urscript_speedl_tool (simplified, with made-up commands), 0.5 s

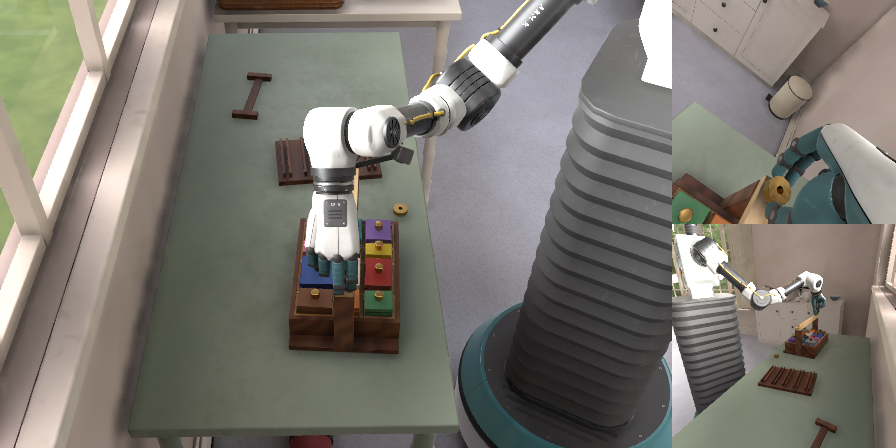R 13 847 752, 0 100 1, 1 1 -100, 22, tips 14 29 124, 23 66 125, 6 65 125, -10 41 61, -21 40 55. Base. Camera 1030, 0 70 71, 100 0 0

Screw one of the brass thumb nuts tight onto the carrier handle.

speedl(in_tool([0.000, 0.001, 0.000, 0.00, -0.01, 2.02]), a=5)
rq_move(238)
set_thumb([0.000, 0.000, 0.000])
set_index([0.000, 0.000, 0.000])
set_middle([0.000, 0.000, 0.000])
set_ring([0.000, 0.002, -0.008])
set_little([-0.002, 0.001, -0.005])
set_base([0.000, 0.000, 0.000])
